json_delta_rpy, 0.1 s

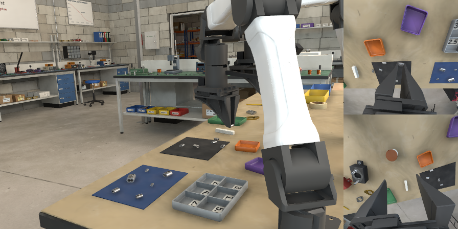R 299 -146 160, 0 -3 -100, 0 100 -3, 75. L 313 53 97, 3 -4 -100, 9 100 -3, 13. Camera -54 705 280, 64 -74 -21, -76 -65 -5

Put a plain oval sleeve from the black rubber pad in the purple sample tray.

{"left": {"position": {"x": -23.1, "y": 6.6, "z": -3.8}, "rotation": {"roll": 1.2, "pitch": 1.2, "yaw": 0.3}, "grip": 0.11}}
